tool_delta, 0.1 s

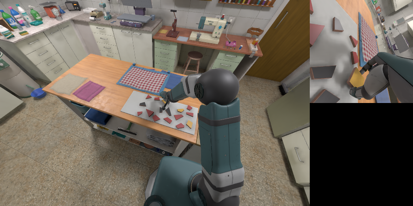R 86 685 540, 25 95 19, -56 -2 83, 27, tips 15 17 125, 15 74 125, 7 43 69. Base. Head 19 53. Camera 733, 0 80 60, 100 0 0

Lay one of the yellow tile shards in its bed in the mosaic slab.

R499500499500500500485t499503499i500497500m500500499 B500500500
